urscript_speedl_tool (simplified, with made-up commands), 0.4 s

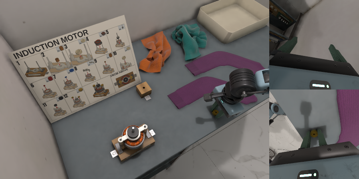R 335 670 321, -1 100 0, -33 0 94, 24. L 170 856 -397, -60 76 25, -33 6 -94, 110. Base. Camera 1507, 0 84 54, 100 0 0

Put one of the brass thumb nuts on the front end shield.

right: speedl(in_tool([0.124, 0.002, -0.081, 0.00, 0.00, -0.54]), a=5)
right: rq_move(212)
left: speedl(in_tool([0.000, 0.000, 0.000, 0.00, 0.00, 0.00]), a=5)
left: rq_move(0)
set_base([0.000, 0.000, 0.000])
